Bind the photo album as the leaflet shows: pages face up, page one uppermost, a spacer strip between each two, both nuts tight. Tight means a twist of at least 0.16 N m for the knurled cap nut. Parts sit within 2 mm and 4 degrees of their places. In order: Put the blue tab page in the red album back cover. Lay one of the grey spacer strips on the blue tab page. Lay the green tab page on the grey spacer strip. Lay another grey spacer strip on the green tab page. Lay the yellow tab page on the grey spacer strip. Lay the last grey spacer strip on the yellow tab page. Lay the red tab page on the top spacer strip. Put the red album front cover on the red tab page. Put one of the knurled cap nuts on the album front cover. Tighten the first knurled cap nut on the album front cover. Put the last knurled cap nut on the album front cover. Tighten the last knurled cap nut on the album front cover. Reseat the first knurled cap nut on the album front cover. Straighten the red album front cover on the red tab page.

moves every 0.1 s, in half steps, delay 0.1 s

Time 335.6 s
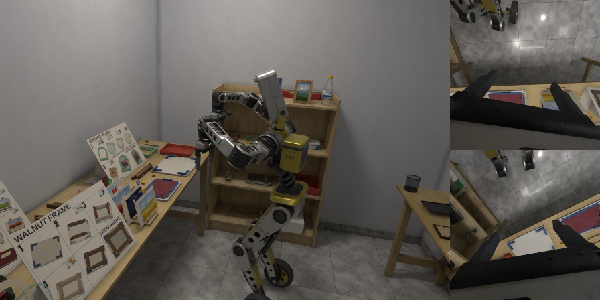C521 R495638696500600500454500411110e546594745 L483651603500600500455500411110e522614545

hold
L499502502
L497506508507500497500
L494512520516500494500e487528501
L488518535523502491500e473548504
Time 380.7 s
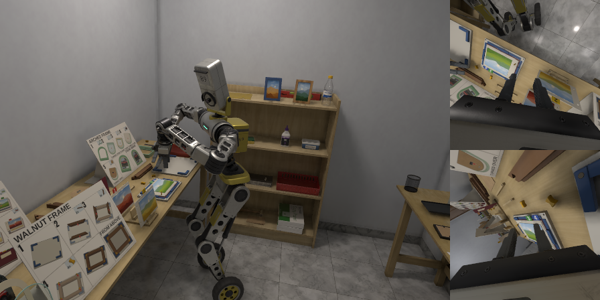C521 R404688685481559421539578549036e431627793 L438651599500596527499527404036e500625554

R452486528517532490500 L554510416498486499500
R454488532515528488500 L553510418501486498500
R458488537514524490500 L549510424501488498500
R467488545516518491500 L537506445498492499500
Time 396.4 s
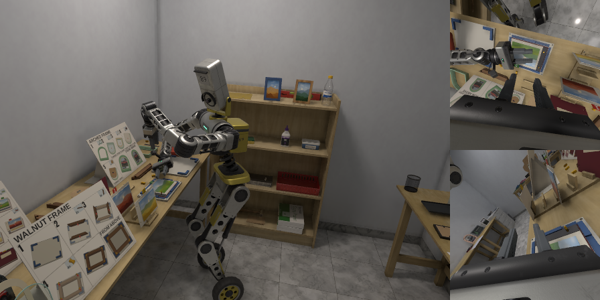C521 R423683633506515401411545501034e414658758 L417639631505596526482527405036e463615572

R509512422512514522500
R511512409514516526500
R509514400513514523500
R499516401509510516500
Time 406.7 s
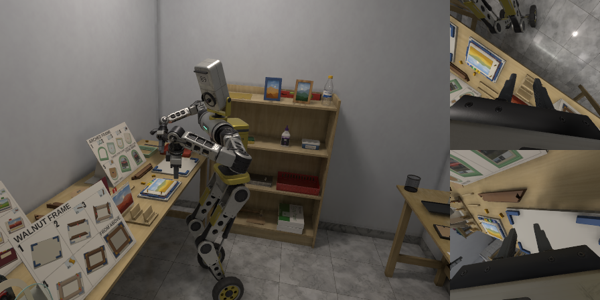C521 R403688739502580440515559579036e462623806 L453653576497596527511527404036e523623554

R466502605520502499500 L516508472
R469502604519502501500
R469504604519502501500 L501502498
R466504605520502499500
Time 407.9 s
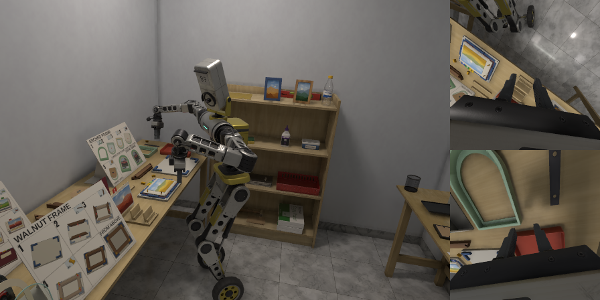C521 R381690812500598481522519596036e450623803 L457654570496596526515526405036e529622555

R475540573529504500500
R483554551523502501500
R489556531516502501500
R494546513
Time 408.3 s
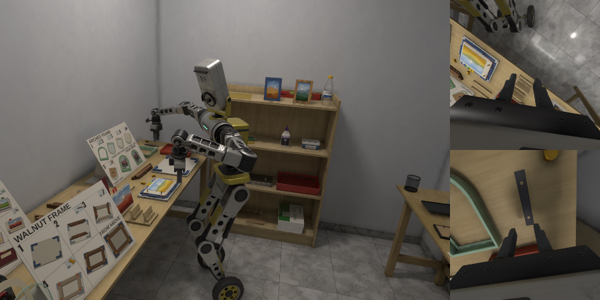C521 R377699826500600498525501597036e441625799 L457654570496596526515526405036e529622555

R497530501
R498514499
hold
hold
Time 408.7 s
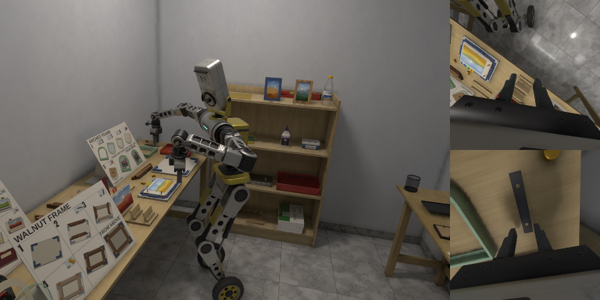C521 R376705827500600500525500597036e438627797 L457654570496596526515526405036e529622555

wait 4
R505512503
R507524507498502499500
R504528505
R499524502
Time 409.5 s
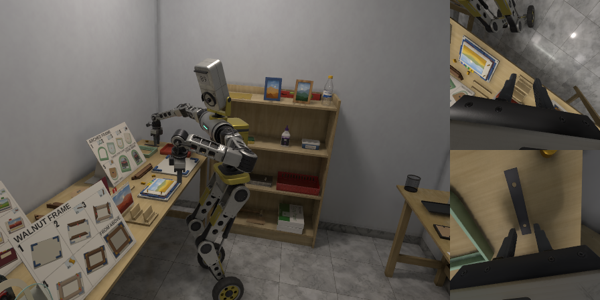C521 R377708828500600500526500597036e437628796 L457654570496596526515526405036e529622555

R500514500
hold
R500500500
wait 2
R500500500500500500464
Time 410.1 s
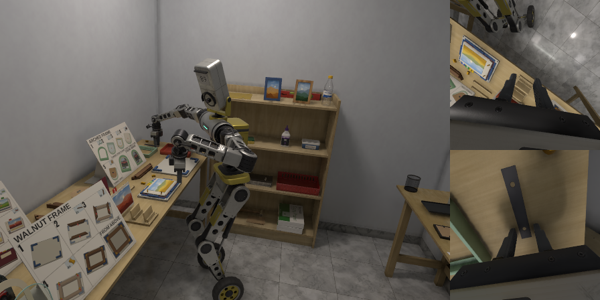C521 R377711828500600500526500597036e435629795 L457654570496596526515526405036e529622555

hold
hold
hold
R500494500
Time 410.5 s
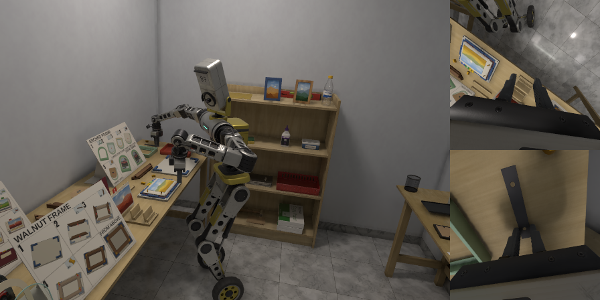C521 R377711828500600500526500597021e435629795 L457654570496596526515526405036e529622555

R498472499
R499444497
R504420486
R507404476
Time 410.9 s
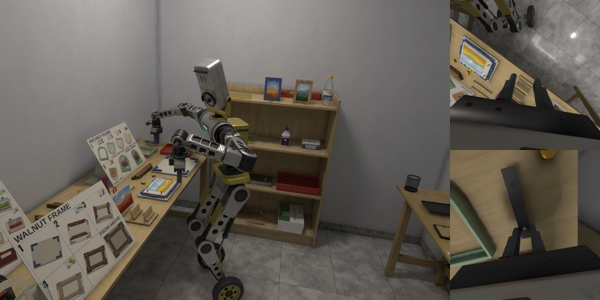C521 R377702827500600500526500597021e438627797 L457654570496596526515526405036e529622555

R510400468
R512406457
R515424445500498500500
R517444432
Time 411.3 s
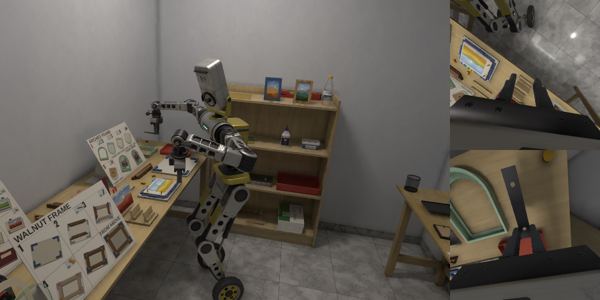C521 R379683821500600500526500597021e448623802 L457654570496596526515526405036e529622555

R521468415
R525486401
R525498394
R526502392497498498500e507504504
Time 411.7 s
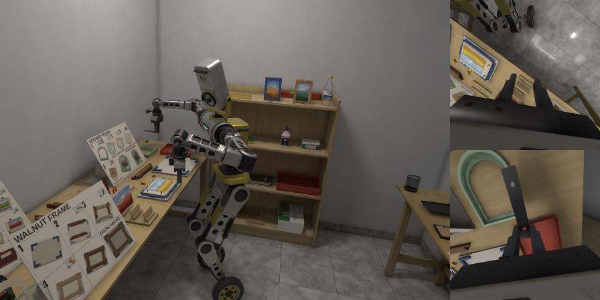C521 R384674800499600501525499597021e456622804 L457654570496596526515526405036e529622555

R528502391e499506502
R528502391e491502499
R526502390e482500498
R526502390498498499500e474502492
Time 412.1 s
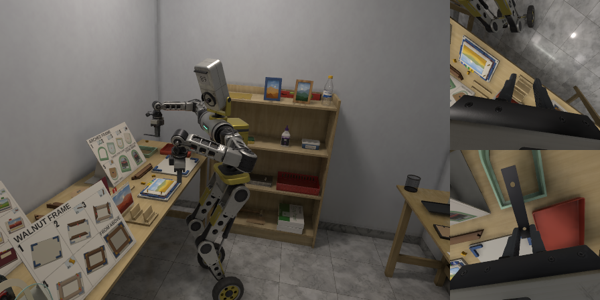C521 R389674776499600500524500597021e457622805 L457654570496596526515526405036e529622555

R528502391
R528502394
R526502392
R525500394
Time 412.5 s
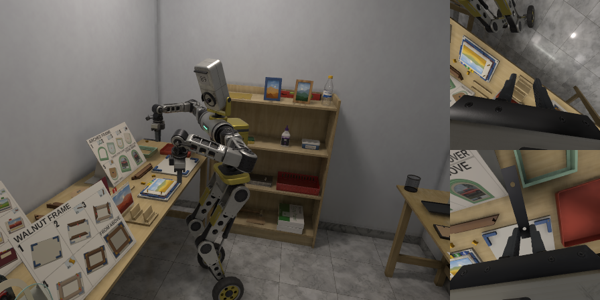C521 R395675752499600500524500597021e450622802 L457654570496596526515526405036e529622555

R525500394
R526500392498498499500
R526500392e421496449
R525500394e419494438
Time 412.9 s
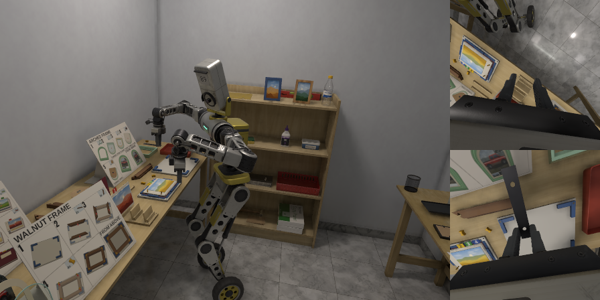C521 R400674731500600500523500597021e434623795 L457654570496596526515526405036e529622555

R525500394e419498431
R527500395e422502419
R527500395500498500500e432498408
R525500394e434498400
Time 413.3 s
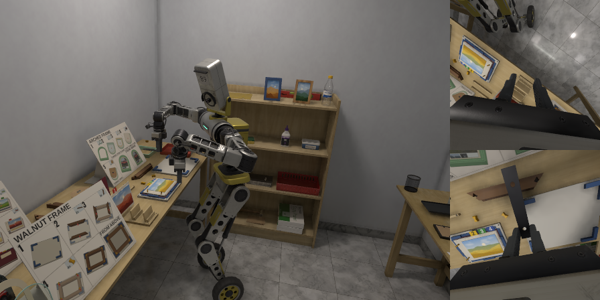C521 R407674705500600500522500597021e417622779 L457654570496596526515526405036e529622555

R525500394e444498393
R525500394e454498392
R525500394
R525500394
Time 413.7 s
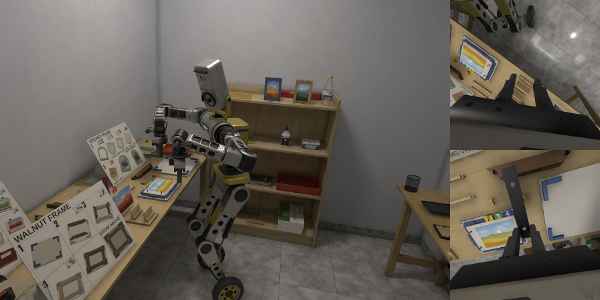C521 R413675681500600501522499598021e404622756 L457654570496596526515526405036e529622555

R527500395
R527500395498498499500
R525500394
R525502394
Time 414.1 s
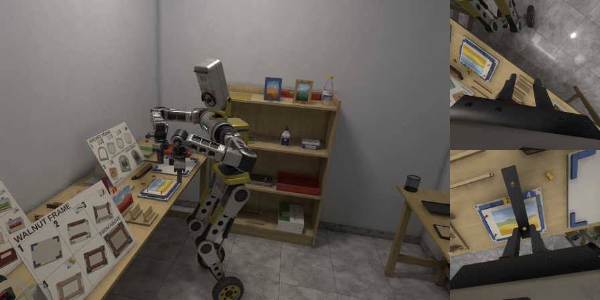C521 R418675661500600501521499598021e400622730 L457654570496596526515526405036e529622555

R524510400499498502500
R523522409
R518544423
R514566437
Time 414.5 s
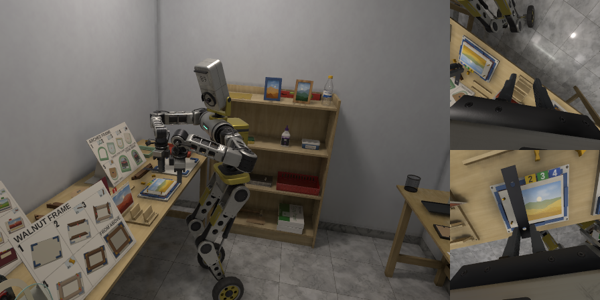C521 R424677638500600501520499598021e404623708 L457654569496596526515526405036e529622555

R509582448497498501500
R506588458
R504570476
R501544491
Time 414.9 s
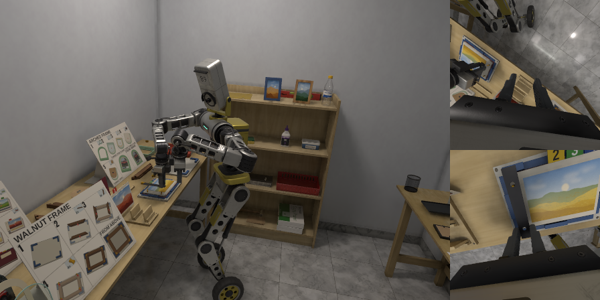C521 R427694626500600500520500598021e410632696 L457654570496596526515526405036e529622555

R498520499
hold
hold
hold
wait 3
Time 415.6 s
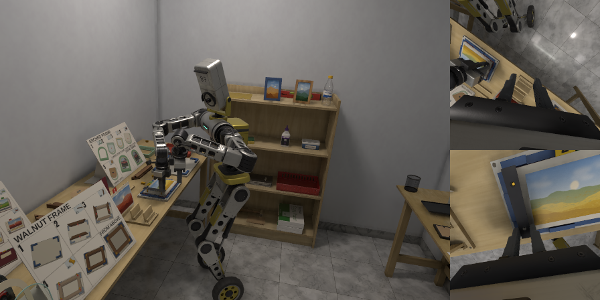C521 R427699625500600500520500598021e411635695 L457654570496596526515526405036e529622555

R497504501
R497508501
R500514500
R500516500
R500516500
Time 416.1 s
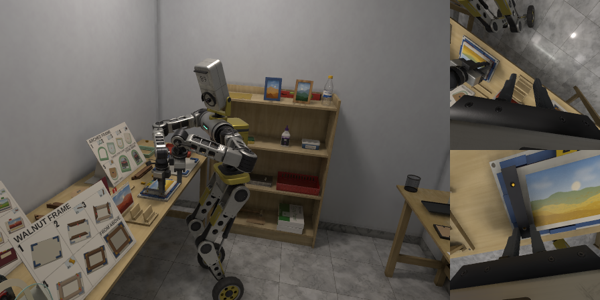C521 R426701625500600500520500598021e411636695 L457654570496596526515526405036e529622555

R500516500
R500510500
R500504500
hold
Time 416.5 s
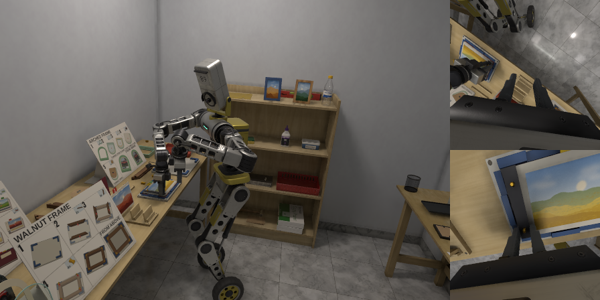C521 R426704625500600500520500598021e412637695 L457654570496596526515526405036e529622555

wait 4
R500500500500500500513
hold
hold
hold
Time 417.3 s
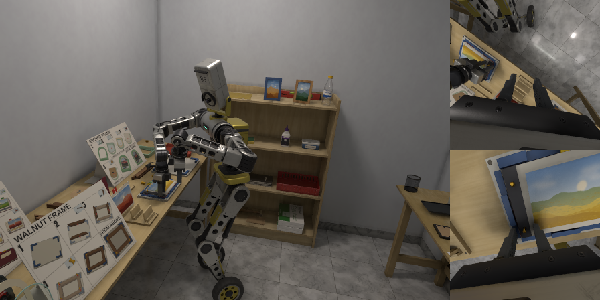C521 R426704625500600500520500598034e412637695 L457654570496596526515526405036e529622555

R500484500
R497458501500498500500
R488446499498492503500
R476452500493480510500
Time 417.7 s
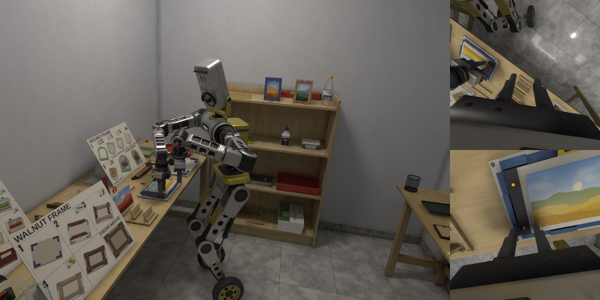C521 R426700625500600500519500598034e411635695 L457654570496596526515526405036e529622555

R466462501489472512500
R462466499488470514500
R462468499488468514500 L496498507
R462470499488468514500 L489498517500502500500
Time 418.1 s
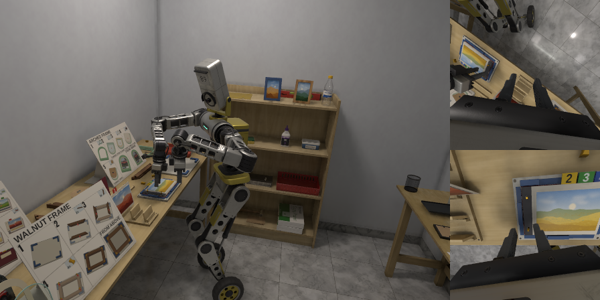C521 R420692625493600493503507600034e408629700 L457654570496596526515527405036e529622555

R463472497487470513500 L475496537500506500500
R465476495486470514500 L460492560500510500500
R466480494484470513500 L451490576500512500500
R468484493484472513500 L446490584500514500500
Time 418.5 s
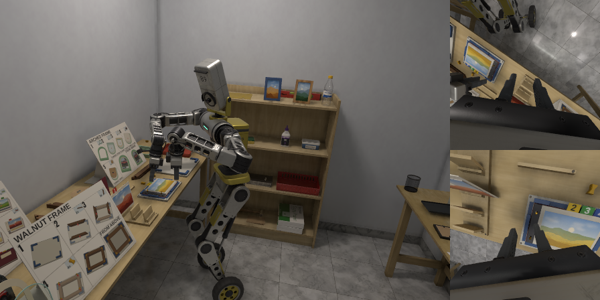C521 R411684624485597479475517595034e405625706 L452653578497596526511526404036e521623554

R470488492482472512500 L443490585500514500500
R471492490482472512500 L443490585502514501500
R471496490481472511500 L445490586502514501500e405494516
R473498489479472513500 L445490586500514500500e405490523
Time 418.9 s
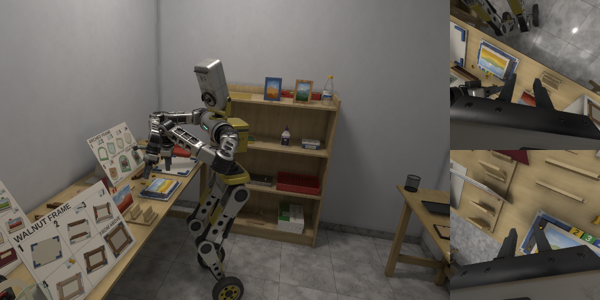C521 R404681622482591463453525584034e402626714 L440651596500596526500526404036e501624554

R473498489479474513500 L444488587500514500500
R475500488479474513500 L444490587502512501500
R475498488478474512500 L444490583502512501500
R476498489478474512500 L448490578502514501500
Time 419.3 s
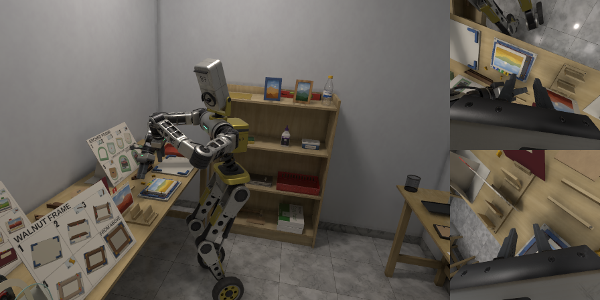C521 R398681620484582446434531568034e401629721 L427649616503596526490526404036e479622561

R481500489478476514500e499516526 L458492566500512500500
R485504490478480514500e500516524 L471496543
R489506491476482515500 L484496523501502503500
R492506490474484517500
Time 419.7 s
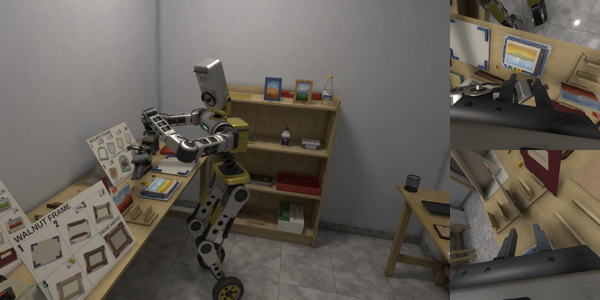C521 R394681617487570430419534549034e401633727 L418647630506596526483526405036e465620571

R497508493473486518500 L499500502
R502510494472488517500
R503512495471490519500
R508512496471492519500
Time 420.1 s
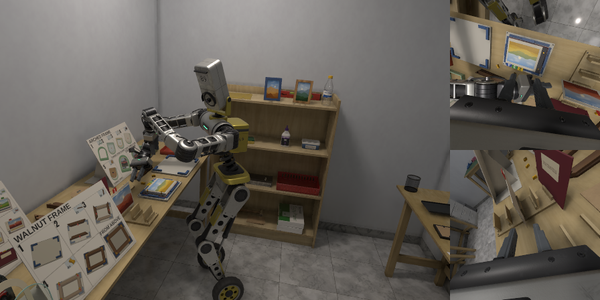C521 R393683616488553416411531533034e403642733 L417647631505596526482527405036e464620572

R509512494471494519500
R507514490471494519500
R502516472478496514500e533564486
R492516444488498507500e521540447
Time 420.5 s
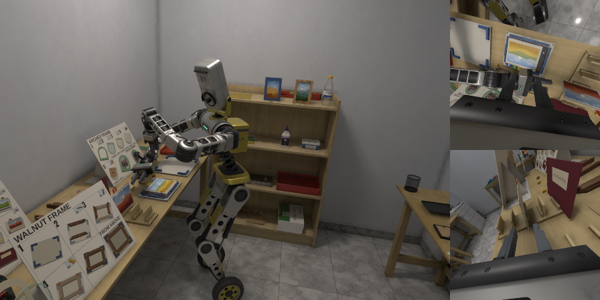C521 R395686614487531406405523521034e409658737 L417647631505596526482527405036e464620571

R487512426
R487506429499500502500
R489500444
R491500463
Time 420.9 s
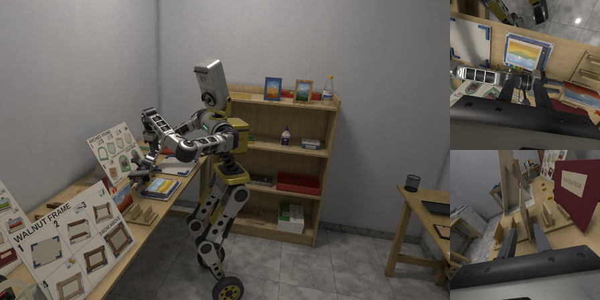C521 R393689600487525404404521519034e411661723 L417647631505596526482527405036e464620571

R495500479
hold
hold
hold
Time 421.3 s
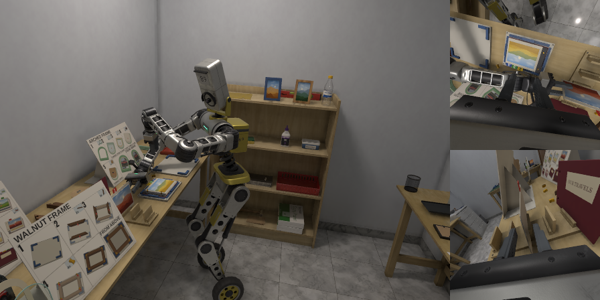C521 R392688595487525404404520519034e411659717 L417647631505596526482527405036e464620571

hold
hold
hold
hold
R500500500500500500466
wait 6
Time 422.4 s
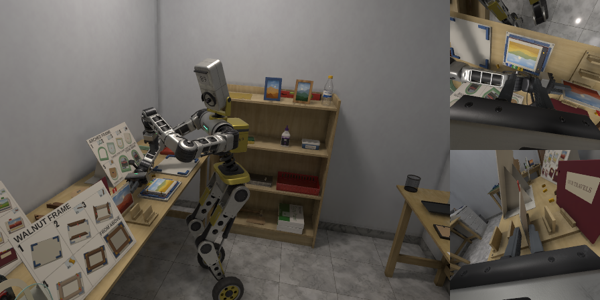C521 R392688595487525404404520519003e411659717 L417647631505596526482527405036e464620571

hold
R499492502
R497478505
R497470522499500494500
R503472550497500486500
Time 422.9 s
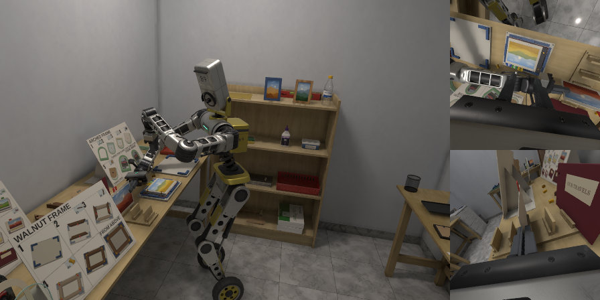C521 R391686595487525404404520519003e411658718 L417647631505596526482527405036e464620571

R507478575495500479500
R512488593493500474500
R517494600494498469500
R517494603494498469500
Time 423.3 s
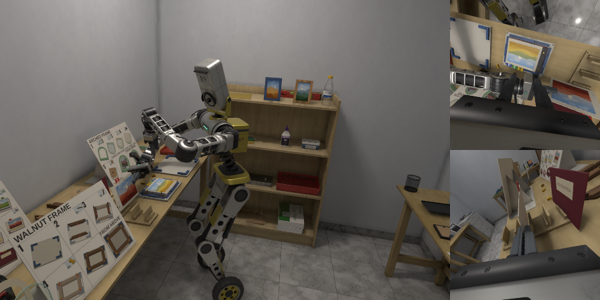C521 R392681611489524404408535519003e408657734 L417647631505596526482527405036e464620571

R517494600494500469500
R517496596493500467500
R520498585493500467500e500438568
R522500575496500466500e507450558
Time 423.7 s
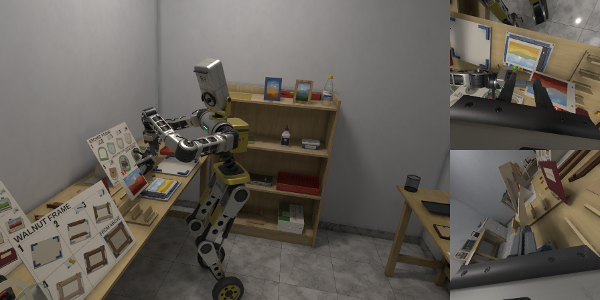C521 R396680633495521402419556516003e407646755 L417647631505596526482527405036e464621571

R526506561498502467500e509462544
R528510548499502466500e509474533
R530512537500502464500e509484526
R532512531500502464500
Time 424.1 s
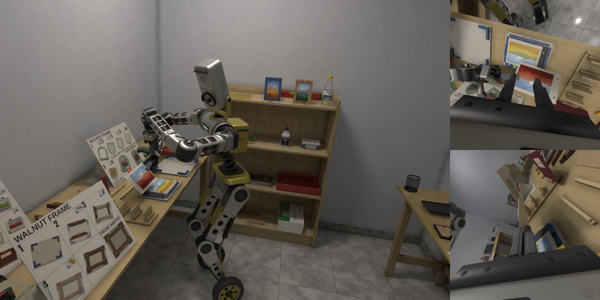C521 R402681647499520402436575516003e410638765 L417647631505596526482527405036e464620571

R530512530500504464500
R530512530500504464500
R533514530500502464500
R533514530500502464500
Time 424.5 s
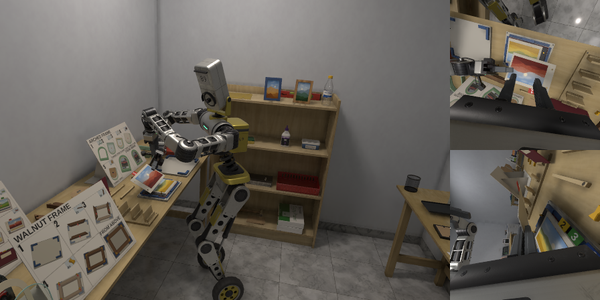C521 R408684653502520402457588518003e412636770 L417647631505596526482527405036e464620571

R532512528500504464500
R530512530500504464500
R532514528501502467500
R527516525500502471500
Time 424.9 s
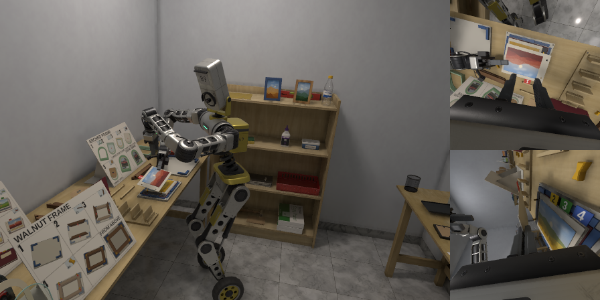C521 R416687661505519402487597519003e414634773 L417647631505596526482527405036e464620571

R519516518500502478500e507508507
R511518509499500490500e507516504
R503516502499500497500e503514499
Re501508498
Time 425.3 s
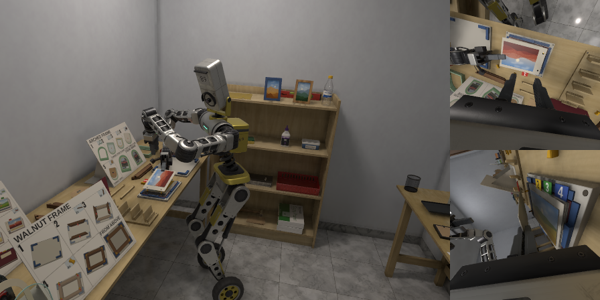C521 R420690665507519402503598519003e415635775 L417647631505596526482527405036e464621571

hold
hold
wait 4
R500506500
R501510498
